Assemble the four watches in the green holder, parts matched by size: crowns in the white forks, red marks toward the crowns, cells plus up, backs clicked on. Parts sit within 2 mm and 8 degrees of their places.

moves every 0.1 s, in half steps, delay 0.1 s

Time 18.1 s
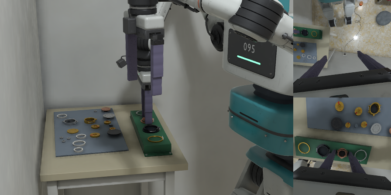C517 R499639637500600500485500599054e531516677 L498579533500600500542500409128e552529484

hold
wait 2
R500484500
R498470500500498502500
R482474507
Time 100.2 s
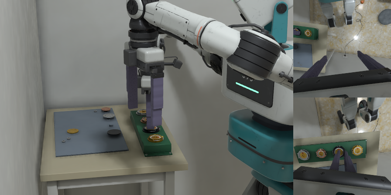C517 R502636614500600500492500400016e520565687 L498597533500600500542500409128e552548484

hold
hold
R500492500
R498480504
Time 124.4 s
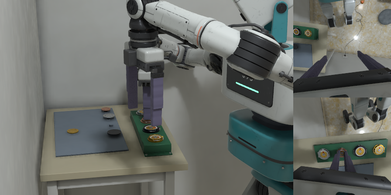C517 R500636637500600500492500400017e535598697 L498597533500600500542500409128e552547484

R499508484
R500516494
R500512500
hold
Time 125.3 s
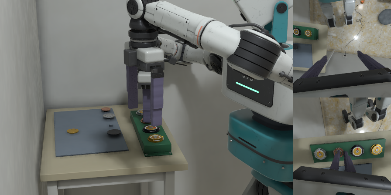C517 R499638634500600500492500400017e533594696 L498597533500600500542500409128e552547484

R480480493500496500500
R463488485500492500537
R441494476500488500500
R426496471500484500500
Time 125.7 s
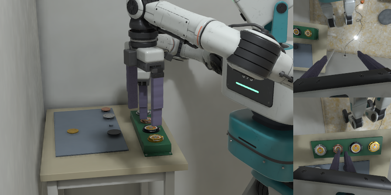C517 R495634632500600500495500400017e530588695 L498597533500600500542500409128e552547484

R422504469500482500500
R426514471498482502500e457436461
R439522476498486502500e464464468
R455524483498490502500
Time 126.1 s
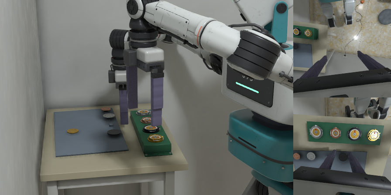C517 R479635626501600501508501400054e519570688 L498597533500600500542500409128e552548484

R475516490
R492506497500498502500
R500500500
hold
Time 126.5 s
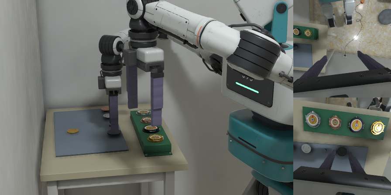C517 R472639623500600500513500401054e515567684 L498597534500600500542500409128e552547484

hold
R500516500
R500532500
R500528500
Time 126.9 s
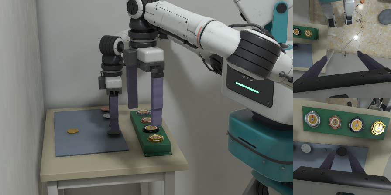C517 R472640623500600500513500401054e515567685 L498597533500600500542500409128e552547484

R500514500
R500504500
hold
R500500500500500500489
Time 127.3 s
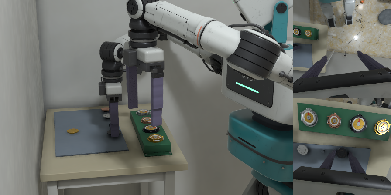C517 R472644623500600500513500401054e515568684 L498597533500600500542500409128e552547484

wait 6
R500500500500500500497
hold
hold
R500484500
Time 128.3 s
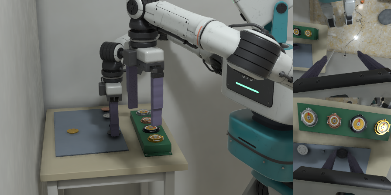C517 R472644623500600500513500401045e515568684 L498597533500600500542500409128e552547484

R504468500
R520462495
R543464491
R567466488
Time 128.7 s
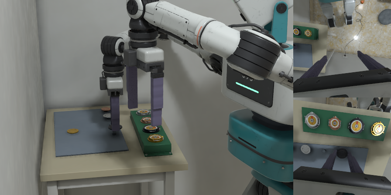C517 R474638623500600500513500401045e516567685 L498597533500600500542500409128e552547484

R583472486
R587480484
R583488484
R569494487
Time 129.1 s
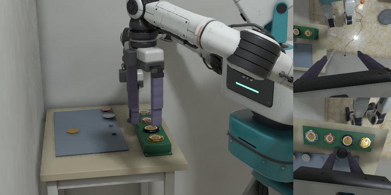C517 R491632620499600500513500401045e520570689 L498597534500600500542500409128e552547484

R551498491
R526502496
R508502499
hold
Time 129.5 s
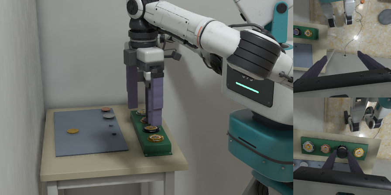C517 R502631618499600500513500401045e522571690 L498597533500600500542500409128e552547484

hold
hold
R500516500
R500532500
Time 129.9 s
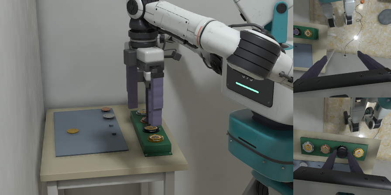C517 R502632618500600500513500401045e522571690 L498597534500600500542500409128e552547484

R502528500
R500514500500500500506
hold
hold
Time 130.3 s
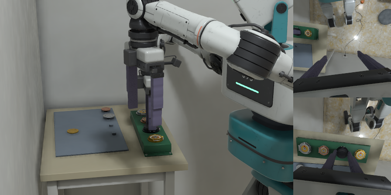C517 R502637618500600500513500401045e522572690 L498597533500600500542500409128e552547484

hold
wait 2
R500494500
R500488500500500500479
hold
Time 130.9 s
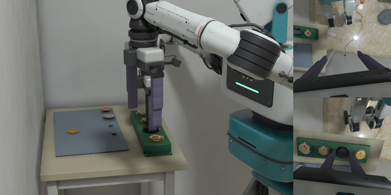C517 R502636618500600500513500401051e522572690 L498597533500600500542500409128e552547484

hold
hold
hold
hold
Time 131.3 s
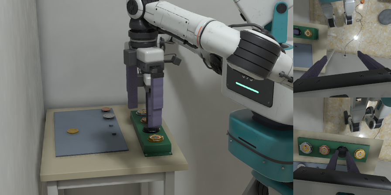C517 R502635618500600500513500401030e522572690 L498597533500600500542500409128e552547484

hold
R500506500
R500512500
R502510500
hold
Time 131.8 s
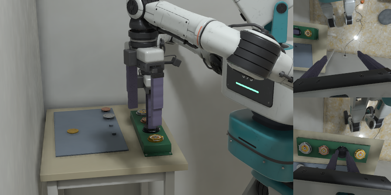C517 R502636618500600500513500401030e522572690 L498597533500600500542500409128e552547484

hold
R500512500
R500518500
R500524500
R500530502
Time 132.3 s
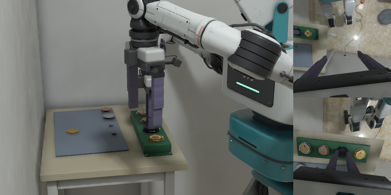C517 R502637618499600500513500401030e522572690 L498597533500600500542500409128e552547484

R502530502
hold
hold
R500508502
R498488504
